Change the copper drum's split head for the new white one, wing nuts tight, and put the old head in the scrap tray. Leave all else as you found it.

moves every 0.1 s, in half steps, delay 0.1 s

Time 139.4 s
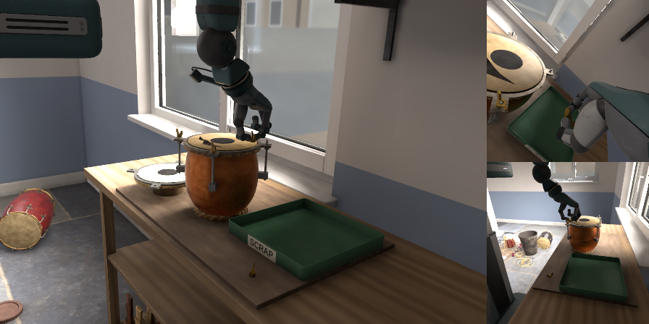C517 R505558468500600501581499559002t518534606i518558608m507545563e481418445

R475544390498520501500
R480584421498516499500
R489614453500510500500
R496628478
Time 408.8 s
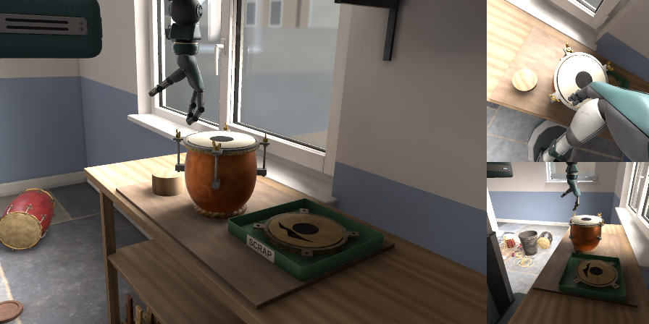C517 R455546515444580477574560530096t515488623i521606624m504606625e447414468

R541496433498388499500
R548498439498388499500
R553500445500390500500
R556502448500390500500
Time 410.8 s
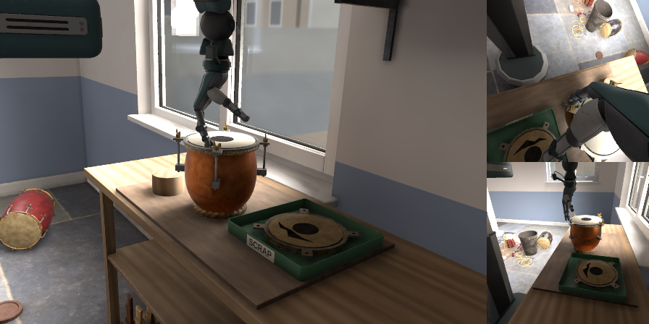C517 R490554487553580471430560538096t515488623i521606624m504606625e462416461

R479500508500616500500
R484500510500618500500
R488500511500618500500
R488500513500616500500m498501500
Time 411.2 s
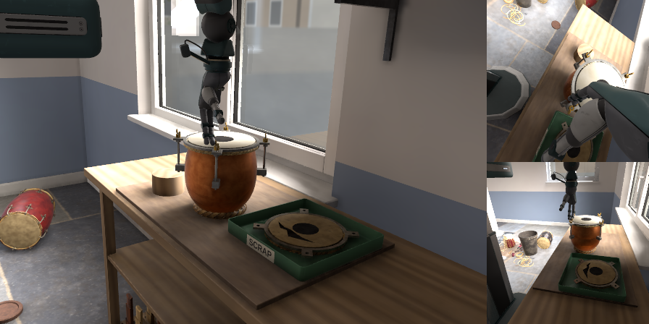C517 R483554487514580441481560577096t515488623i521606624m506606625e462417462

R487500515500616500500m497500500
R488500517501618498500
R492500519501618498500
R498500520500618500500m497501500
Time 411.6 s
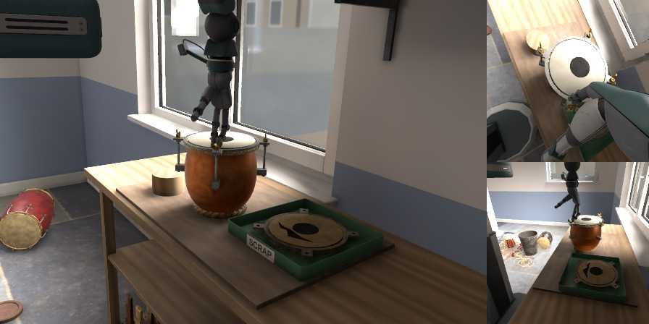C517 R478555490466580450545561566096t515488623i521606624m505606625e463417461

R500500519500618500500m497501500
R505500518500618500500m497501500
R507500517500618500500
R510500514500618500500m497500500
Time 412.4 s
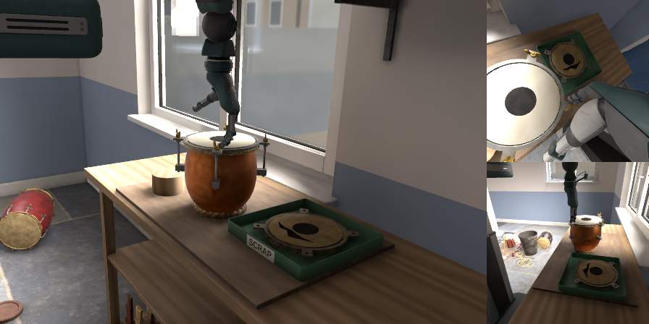C517 R482554502456580541559560447096t515488623i521606624m504607625e463416461

R518500495499618502500
R517502491499618502500
R514502490499610502500
R509500492498570501500m499499500
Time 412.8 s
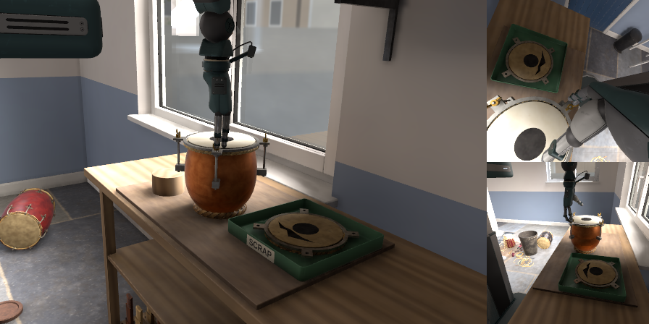C517 R488554502501579561499561421096t515488623i521606624m503607625e462416461

R501500496498528501500m499499500
R498500499500506500500m499498500
hold
hold
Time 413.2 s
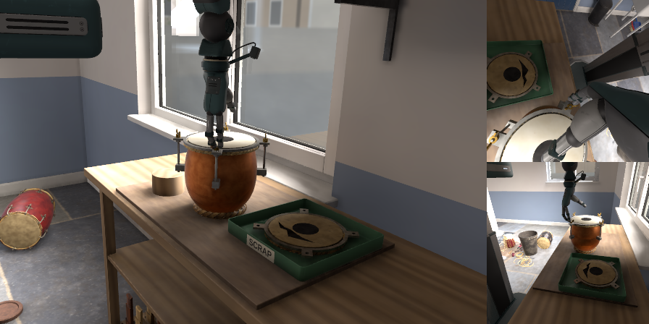C517 R490555501520580557474560425096t515488623i521606624m504607625e462416462

R486494506500450500500
R474486511500400500500
R466482508500378500500
R464482501500378500500
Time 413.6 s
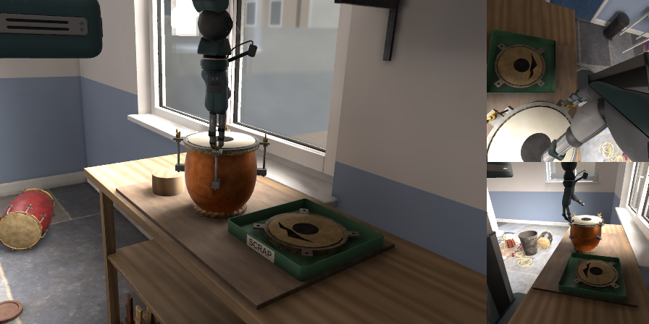C517 R486553502499580560501560420096t515488623i521606624m503607625e461415461

R465486491500378500500m501500500
R469490484500380500500
R475494478500380500500m501501500
R478498470500378500500
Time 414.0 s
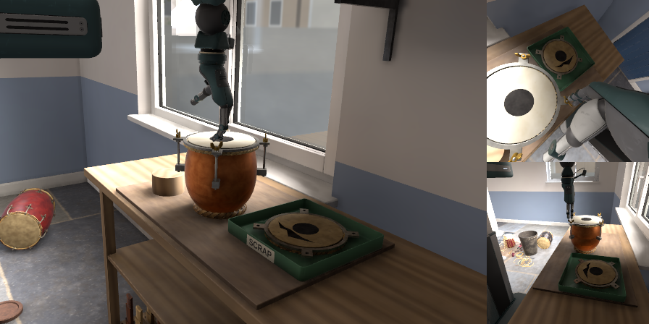C517 R477550500453580538562560450096t515488623i521606624m503606625e460412459

R485500466500378500500
R492500464500378500500
R500500465500378500500
R509500465500378500500
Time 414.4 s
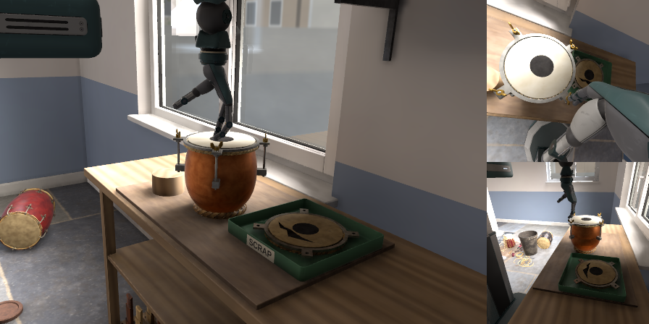C517 R474550492441580488578560517096t515488623i521606624m504606625e461411458

R516500467500378500500
R522500469498378499500
R529500475498378501500
R535500481500378500500
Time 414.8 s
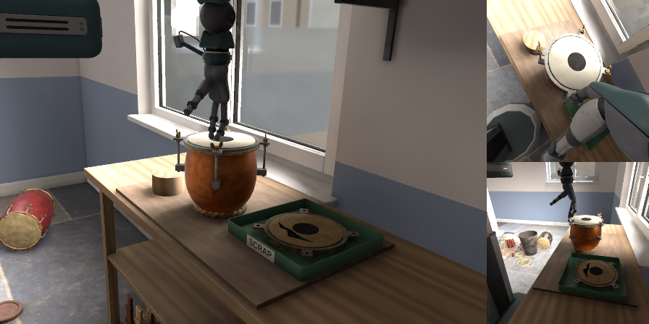C517 R479550482479580444528560575096t515488623i521606624m504606625e463412457

R539500489500378500500
R539500497500378500500
R538500505500378500500
R536500513500378500500
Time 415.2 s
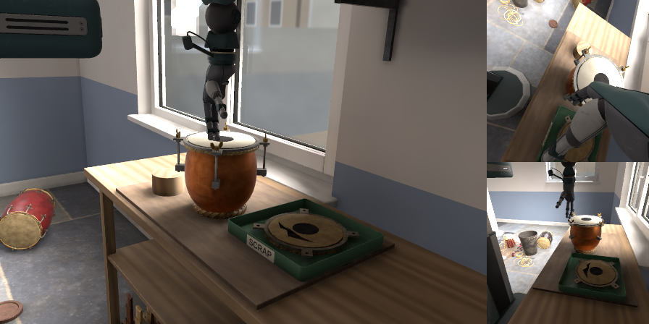C517 R487550481524580445468560573096t515488623i521606624m504606625e463412457

R531500520500378500500
R527500527500378500500
R520500531500378500500
R512502535500378500500
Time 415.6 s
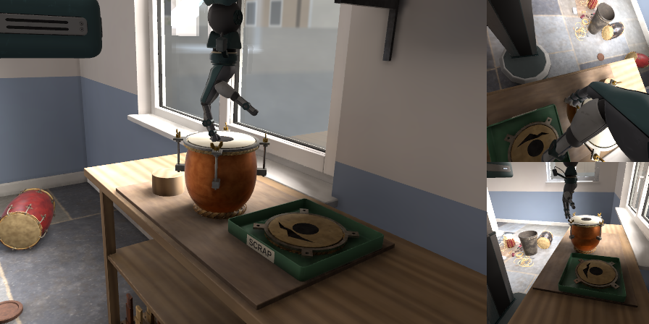C517 R496550486558580484423560522096t515488623i521606624m504606625e464413458

R503510537500378500500
R496520532500394500500
R489522507500476500500
R487516481500566500500
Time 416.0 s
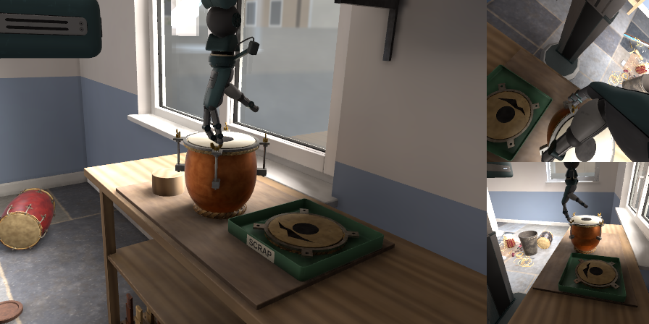C517 R496552495550580532433560456096t515488623i521606624m504606625e463415460

R480508471500612500500
R474504475500620500500
R471502487500622500500
R472500496500622500500m499503500
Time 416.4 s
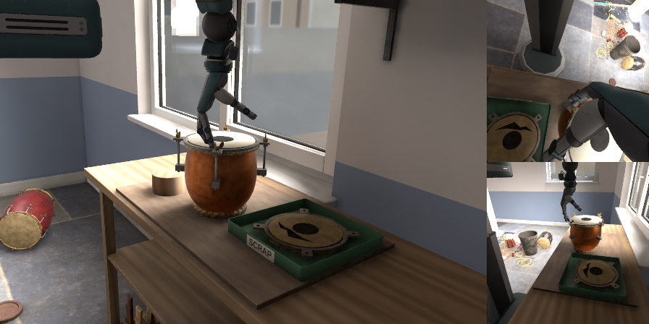C517 R493555489560580496420560505096t515488623i521606624m505604626e463416461

R475500501500622500500
R475500501500624500500m499503499
R476500503500624500500m498503499
R479500508501624498500
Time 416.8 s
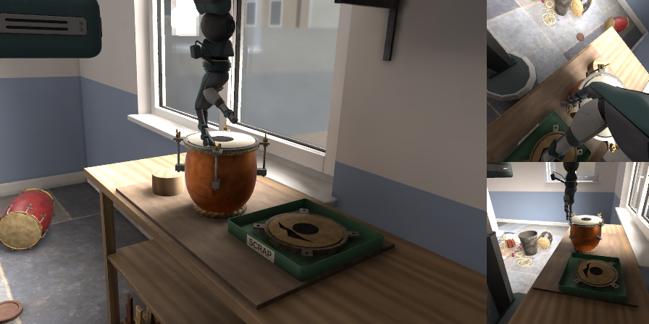C517 R486555487535580451453560564096t515488623i521606624m505606626e462417462

R481500513501622498500
R483500516501622498500
R488500519500622500500m497502499
R493500523500624500500
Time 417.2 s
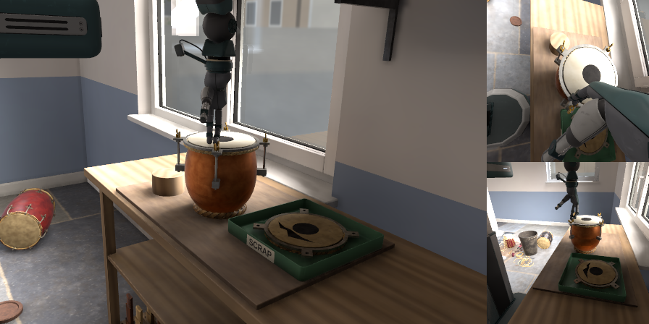C517 R479555489484580442520561577096t515488623i521606624m505607625e463417462

R497500522501624498500
R502500521501622498500
R506500521500622500500m498501500
R509500519500622500500
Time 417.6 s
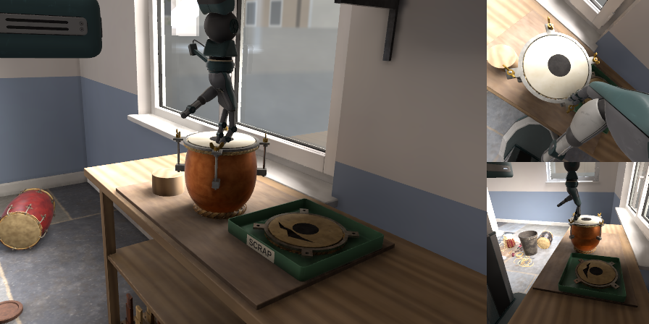C517 R477555496443580481576560525096t515488623i521606624m504608625e463417461

R514500515500624500500m498500501
R517500512500624500500
R519500508500622500500
R519500506500622500500m498499500
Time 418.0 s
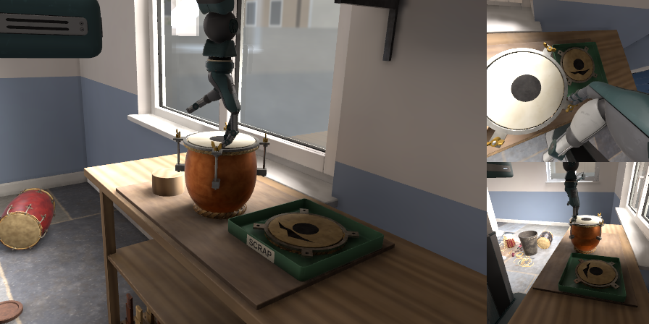C517 R480555501446580527571560464096t515488623i521606624m504607625e463416461

R519502500500624500500
R518502495500624500500
R517500491499622502500
R516500490499614502500m498499500
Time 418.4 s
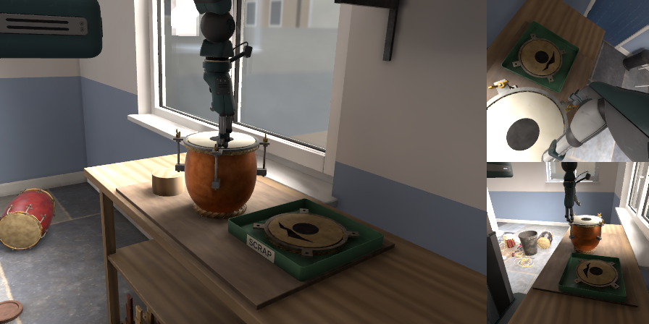C517 R486555502487580559517561422096t515488623i521606624m504607625e462416461

R508500494499574502500
hold
R500500500
R500500500500500500500m498498500
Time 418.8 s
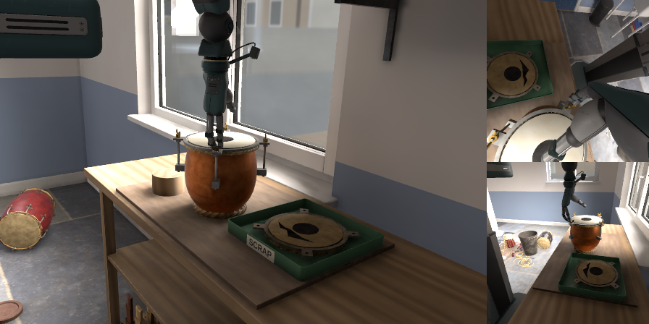C517 R490555501520580557474560424096t515488623i521606624m504607625e462416462

R498500501500492500500
R486494506500452500500
R474486511500406500500
R466482508500384500500
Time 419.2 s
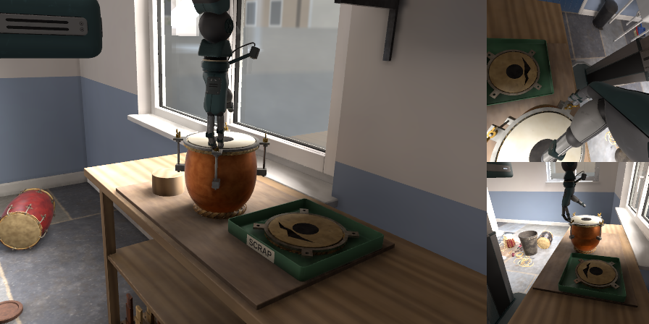C517 R488554502511580559485560422096t515488623i521606624m503607625e462416461

R466482502500380500500m500498501
R467486492500378500500m501500500
R469490484500378500500m502501500
R474494477500378500500
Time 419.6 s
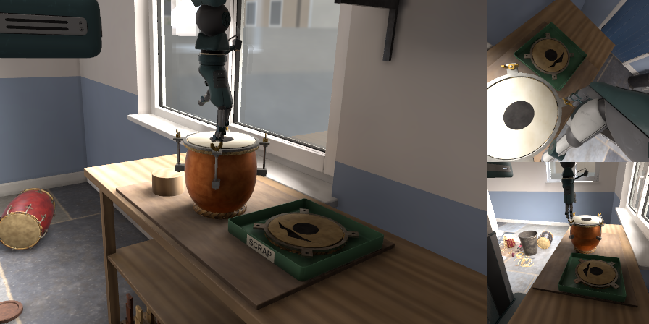C517 R478551501458580543556560443096t515488623i521606624m503605625e460412459

R477498472500378500500
R485500468500378500500
R492500464500378500500
R501500463500378500500
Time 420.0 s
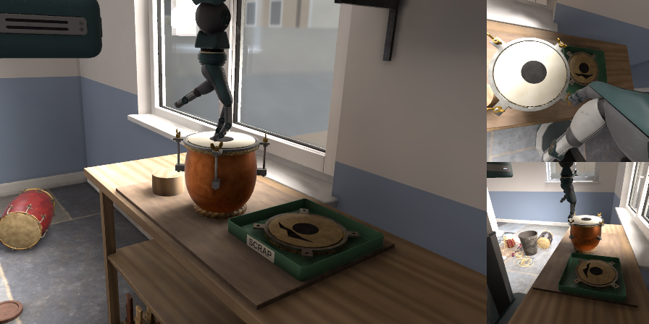C517 R474550493440580494580560508096t515488623i521606624m504606625e461411458

R509500463500378500500
R516500467500378500500
R524500470500378500500
R530500476500378500500
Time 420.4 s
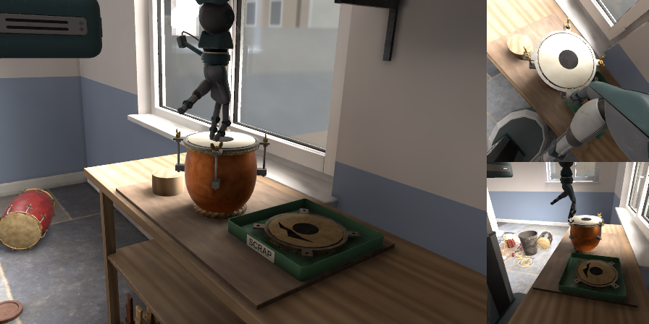C517 R477550484467580450545560567096t515488623i521606624m504606625e462412457

R535500481498378499500
R536500490498376501500
R539500497500376500500
R538500505500378500500
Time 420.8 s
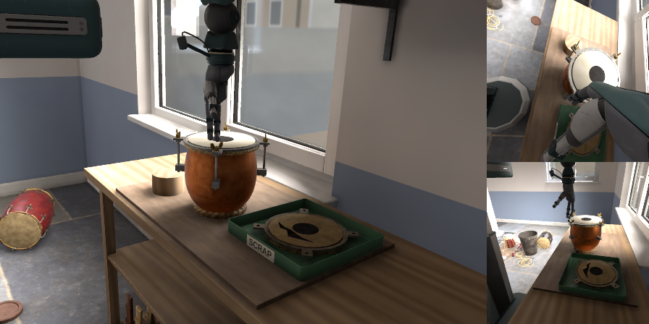C517 R486550481518580442476560576096t515488623i521606624m504606625e463413457

R536500513500378500500
R531500520500378500500
R527500527500378500500
R520500531500378500500
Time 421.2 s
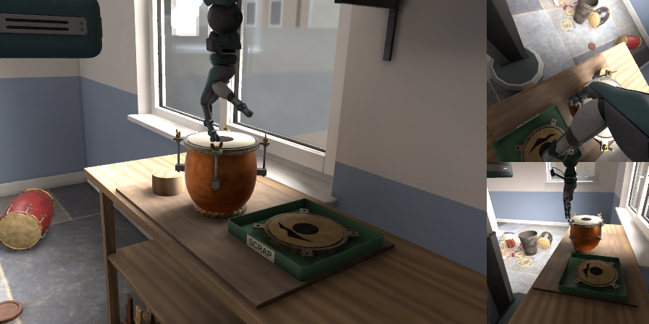C517 R494550484553580472430560538096t515488623i521606624m504606625e464413458

R512502535500378500500
R503512537500378500500
R496520532500394500500
R489520507500476500500
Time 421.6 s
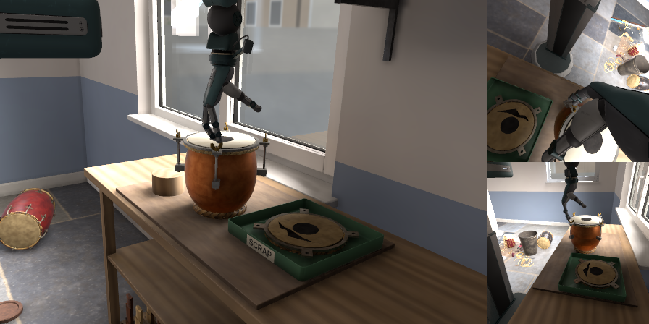C517 R497552494553580528430560462096t515488623i521606624m504606625e463416460

R488516479500566500500
R480510471500612500500
R474502477500622500500
R471500487500622500500
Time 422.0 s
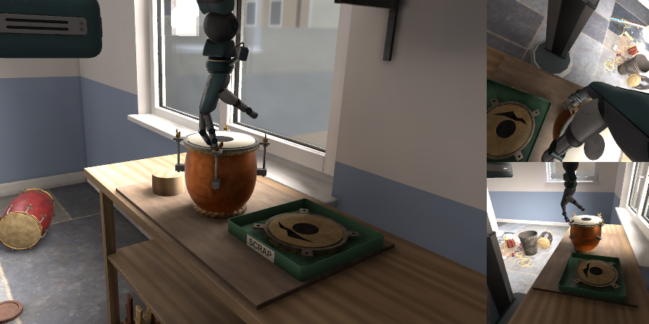C517 R494555491559580509421560487096t515488623i521606624m505604626e463417461

R472500496500622500500m499503500
R473500498500624500500m498503500
R475500501501624498500
R476500503501622498500m498503499
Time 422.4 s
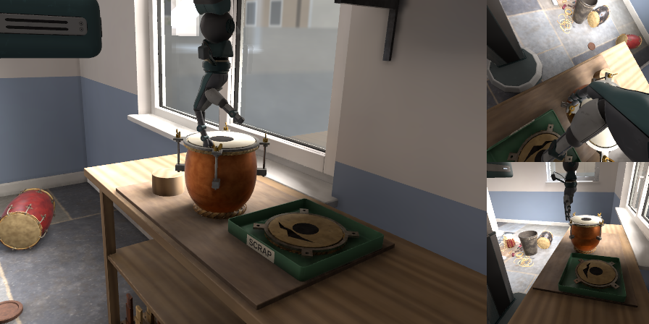C517 R488555487545580460440560553096t515488623i521606624m505606626e462417462

R479500508500622500500m498502499
R481500513500624500500m497502499
R484500518500622500500
R488500519501622498500
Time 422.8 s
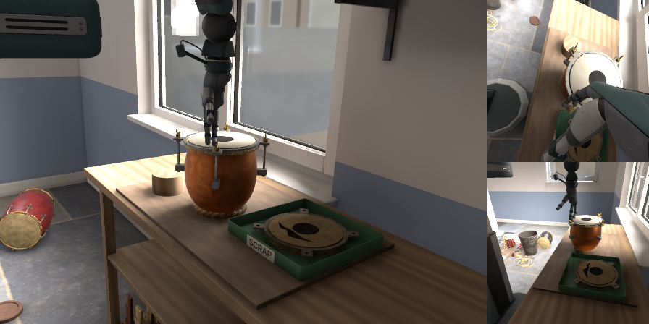C517 R481555488497580439503561579096t515488623i521606624m505606625e463417462

R492502520501622498500
R497500522501624498500
R502500521500622500500
R506500521500622500500
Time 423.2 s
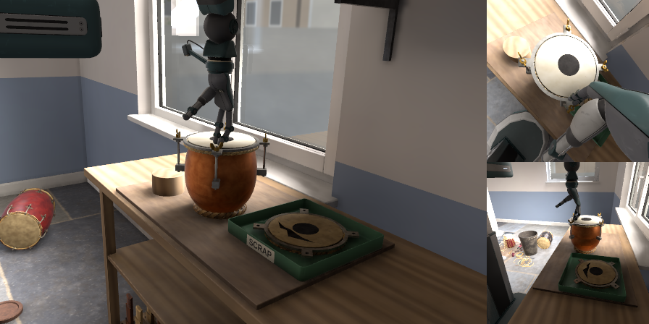C517 R477555494448580469569560540096t515488623i521606624m504607625e463417462

R509500517500622500500
R514500515500624500500
R517500512500624500500
R519500508500622500500
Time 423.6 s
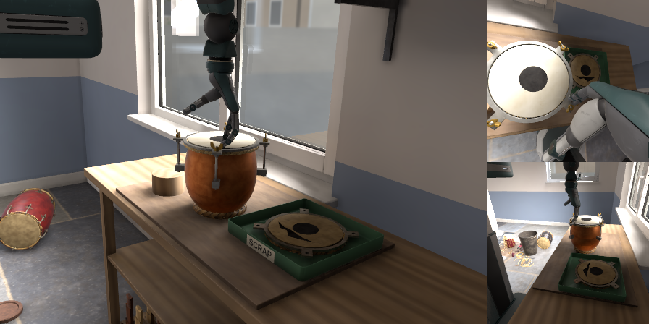C517 R479555500442580515577560481096t515488623i521606624m504607625e463417461

R520500504500622500500m498500500
R519500500500624500500
R518502495499624502500
R517502491499622502500
